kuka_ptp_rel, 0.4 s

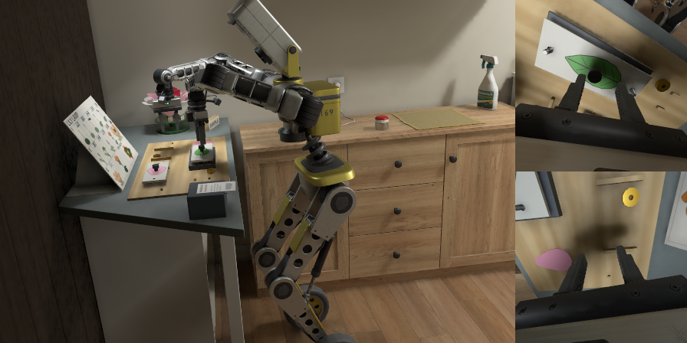R joints 119 62 -116 96 -77 89 -59, 447 -350 112, 0 0 -100, 100 -1 0, 46. L joints 114 -18 -105 74 -61 76 -88, 346 -168 98, 0 0 -100, -12 99 0, 47. Torso joints 354. Base. Camera 534 1754 645, -19 -92 -34, -97 23 -7

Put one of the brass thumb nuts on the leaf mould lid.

R: PTP_REL {A1 -8.29, A2 -14.20, A3 0.59, A4 -12.47, A5 1.65, A6 -6.45, A7 -1.73}
L: PTP_REL {A1 6.98, A2 3.88, A3 -5.98, A4 7.86, A5 7.45, A6 -6.57, A7 39.66}
